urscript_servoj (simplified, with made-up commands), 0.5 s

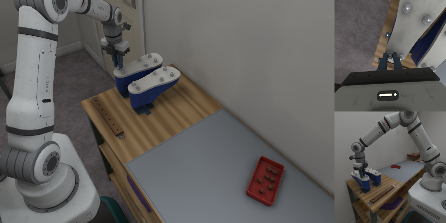R joints -40 31 95 0 54 -168, 488 363 166, 0 -1 -100, 47 -88 1, 16. Torso joints 441. Base. Camera 148 -484 810, 40 55 -73, 82 -57 2
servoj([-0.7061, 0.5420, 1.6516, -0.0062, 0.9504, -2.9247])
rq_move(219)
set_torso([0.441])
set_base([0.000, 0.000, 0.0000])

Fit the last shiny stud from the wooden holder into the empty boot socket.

servoj([-0.7054, 0.5613, 1.6615, -0.0041, 0.9201, -2.7462])
rq_move(255)
